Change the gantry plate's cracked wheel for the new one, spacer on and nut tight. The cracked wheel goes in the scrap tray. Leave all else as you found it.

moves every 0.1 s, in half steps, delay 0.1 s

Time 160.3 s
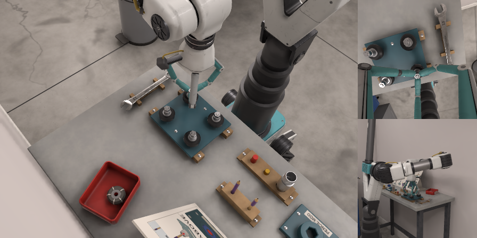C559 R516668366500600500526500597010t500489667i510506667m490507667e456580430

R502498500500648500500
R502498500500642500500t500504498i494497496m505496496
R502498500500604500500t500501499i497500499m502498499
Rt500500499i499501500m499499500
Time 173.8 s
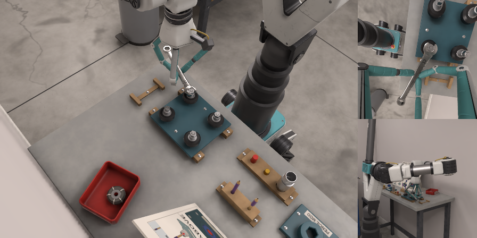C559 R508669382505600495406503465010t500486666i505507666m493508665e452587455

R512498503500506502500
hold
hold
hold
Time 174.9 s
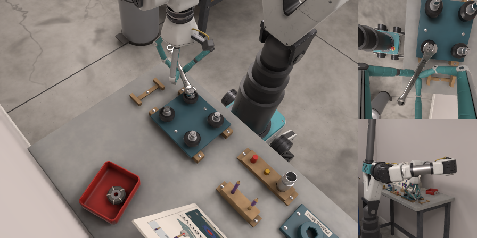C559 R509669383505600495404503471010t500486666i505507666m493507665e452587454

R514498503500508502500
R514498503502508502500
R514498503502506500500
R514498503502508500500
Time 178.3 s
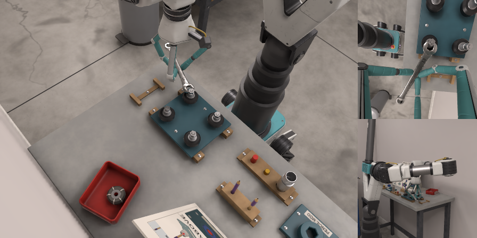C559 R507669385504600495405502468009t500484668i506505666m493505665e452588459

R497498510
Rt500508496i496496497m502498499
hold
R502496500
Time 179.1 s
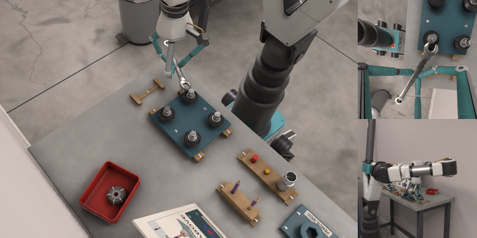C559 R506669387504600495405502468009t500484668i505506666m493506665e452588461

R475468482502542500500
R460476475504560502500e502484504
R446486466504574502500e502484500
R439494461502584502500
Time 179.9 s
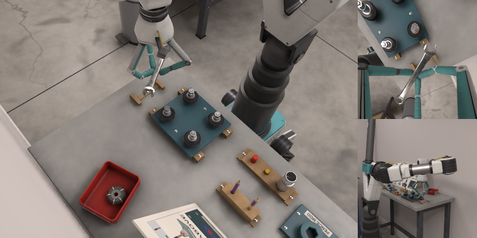C559 R491666378500600497408501539009t500484668i505506666m493506665e452586459

R481560487500578504500e497516486
R489558491500564502500
R496542496498540502500
R500522498
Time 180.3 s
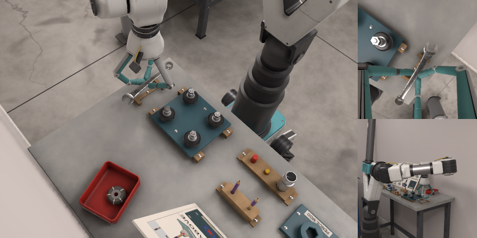C559 R487675376497600497432500573009t500484668i505506666m493506665e452588456

hold
R502500500500502502500
hold
hold
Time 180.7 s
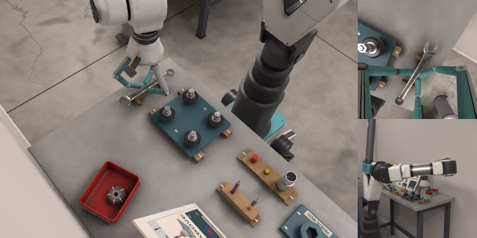C559 R486677376496600497436500577009t500484668i505506666m493506665e451589456

R502496498500500500500
R502500498
R502506498498498500500
R502512498496496498500
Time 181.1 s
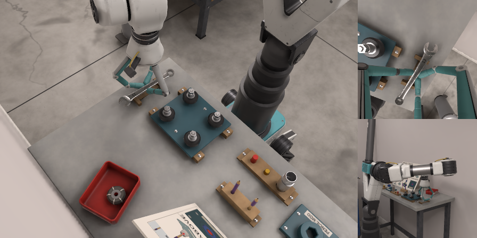C559 R486677375496600497436500577009t500484668i505506666m493506665e451589456

R502514498494496498500
R502512498494496498500
hold
Rt500504498i499497499m501498499
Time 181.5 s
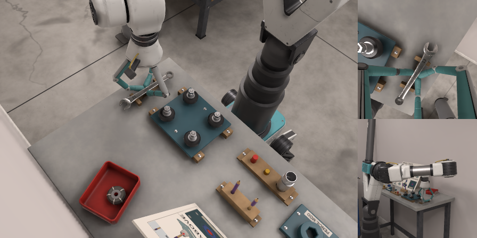C559 R486679375498600494434503575009t500484668i505506666m493506665e451591458

R502500500t500499500i499500500m501500500
Ri501500500m499500500
Rt500499500i502501500m498501500
Rt500498500i503501500m497501500
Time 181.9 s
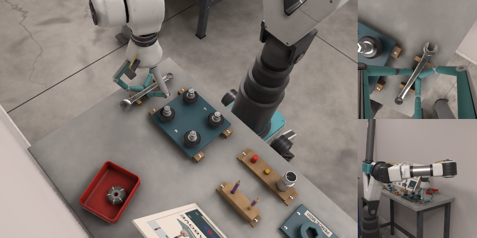C559 R486680375498600494434503575012t500482668i506507666m492506665e451591458

Rt500497500i503501500m497501500
Rt500496499i508503500m494502501
Rt500499500i508503501m494502502
Rt500502500i506502501
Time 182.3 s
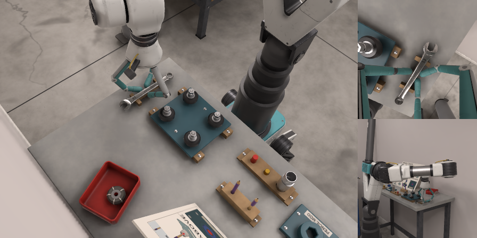C559 R486680375498600494434503575024t500478668i513509666m486508666e451591458

Rt500503500
hold
hold
R504476500
R504454500500500502500
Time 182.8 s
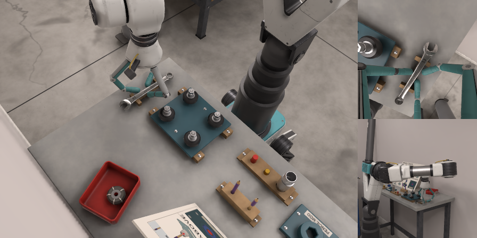C559 R486678375498600494434503575024t500481668i516510667m485509667e451591458

R504428500498500504500
R506414500493500508500
R508396505487500511500
R515384511483500515500t500497500i503501501m497502501e515444543
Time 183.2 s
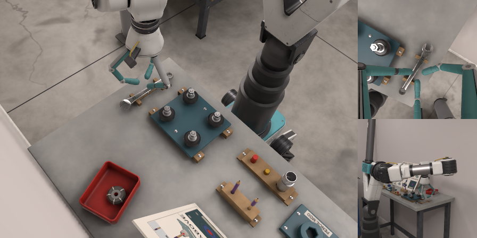C559 R486665375494599489434504575024t500481668i516510667m484509667e452585461

R522378524481500517500t500492500i508504501m492505501
R531378534481500519500t500487506i512506507m488507507
R539384545481500519500t500485521i514508521m486508521
R541392547483500519500t500485528i509505527m491505527
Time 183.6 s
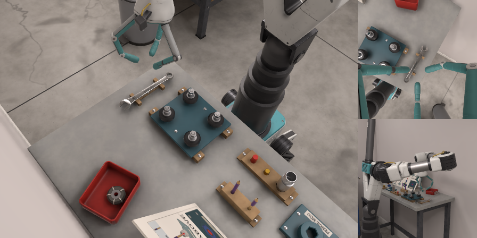C559 R490645380484596478433506574061t500463684i532519684m468519684e455576469

R537410543485500515500i507504519m493504519
R530432532489500511500t500486509i514508510m486508510
R519458519t500487503i514508504m486508504
hold
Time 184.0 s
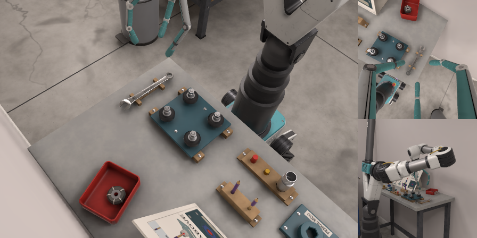C559 R494635384478593472433506574096t500446699i547527699m453527699e458571475

hold
hold
hold
hold
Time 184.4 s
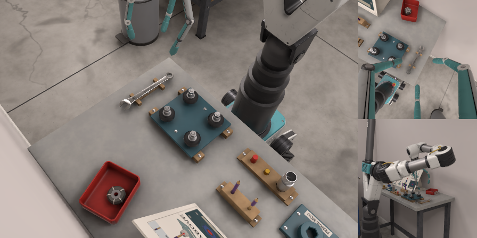C559 R494635385478594472433506574099t500445699i548528699m452528699e458571476

hold
hold
hold
hold
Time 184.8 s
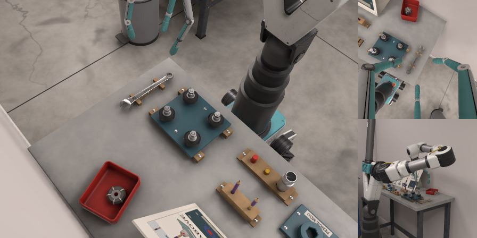C559 R494635385478594472433506574099t500445699i548528699m452528699e458571475

hold
hold
hold
hold
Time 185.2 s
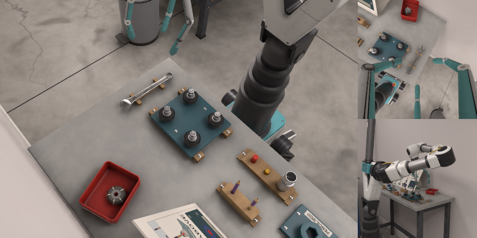C559 R494635385478594472433506574099t500445699i548528699m452528699e458571475

done
